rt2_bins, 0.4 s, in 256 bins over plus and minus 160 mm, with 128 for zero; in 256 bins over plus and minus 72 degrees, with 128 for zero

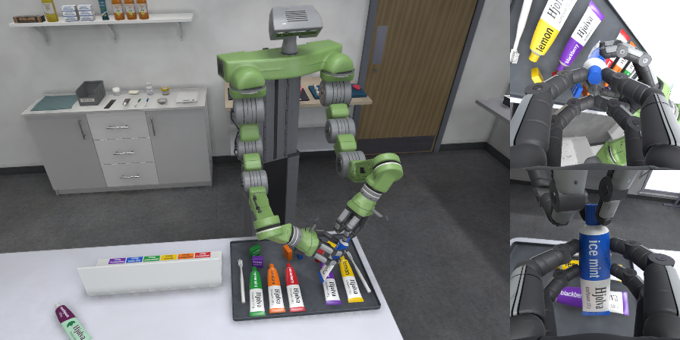R 605 -121 154, 33 83 -45, 95 -30 13, 29, tips 18 -23 146, 18 23 146, -18 25 146, -18 -26 146. L 592 -95 206, -4 -47 -88, 29 -85 44, 12, tips 19 13 146, 18 -15 146, -18 -6 143, -18 4 143. Base. Camera 1247 -691 1005, -77 34 -55, 41 91 -1

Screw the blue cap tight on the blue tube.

0 128 128 128 128 128 128 225 128 128 128 128 128 128 128 128 128 128 128 128 128 131 126 128 117 106 255 128 128 128 128 128 128 128 128 128 128 128 128 128 128 128
